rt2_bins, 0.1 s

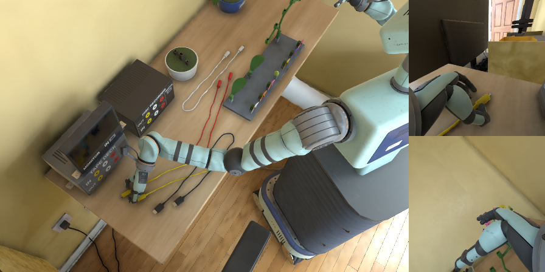R 489 -127 325, 7 99 12, 98 -9 19, 81, tips 13 -10 103, 18 89 104, 3 90 105. L 238 781 13, 11 63 -77, 98 -18 -1, 18, tips 14 -18 91, 14 -61 92, 5 -36 62. Base. Camera -211 701 1182, 41 -20 -89, -44 -90 0

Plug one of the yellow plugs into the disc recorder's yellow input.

0 128 128 128 128 128 128 0 128 128 128 128 128 128 128 128 128 128 129 125 128 128 128 196 128 128 128 128 128 128 128 128 128 128 128 128
